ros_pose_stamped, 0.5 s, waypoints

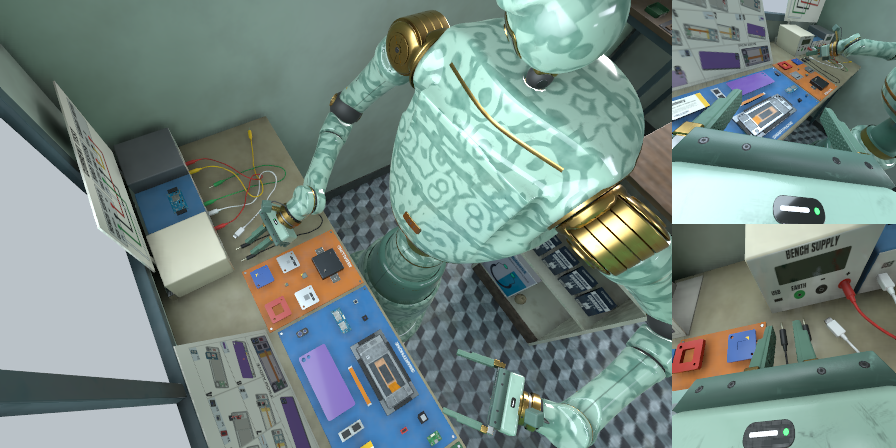R 477 -220 54, 83 -5 -55, -6 -100 0, 25. L 263 330 176, 54 -79 -29, -82 -58 3, 110. Base. Camera 536 182 961, -29 -34 -90, -84 54 7
right_pose: {position: {x: 0.4768, y: -0.2203, z: 0.0544}, orientation: {x: 0.881, y: -0.026, z: 0.472, w: 0.016}}
right_gripper: {position: 0.0251}
left_pose: {position: {x: 0.2634, y: 0.3298, z: 0.1761}, orientation: {x: 0.719, y: -0.361, z: 0.521, w: 0.286}}
left_gripper: {position: 0.1100}
base: {forward: 0.0000, left: 0.0000, turn_left: 0.000}

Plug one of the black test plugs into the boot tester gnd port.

right_pose: {position: {x: 0.4843, y: -0.2129, z: 0.0133}, orientation: {x: 0.881, y: -0.026, z: 0.472, w: 0.015}}
left_pose: {position: {x: 0.2635, y: 0.3295, z: 0.1761}, orientation: {x: 0.718, y: -0.361, z: 0.521, w: 0.286}}
base: {forward: -0.0001, left: 0.0000, turn_left: 0.000}
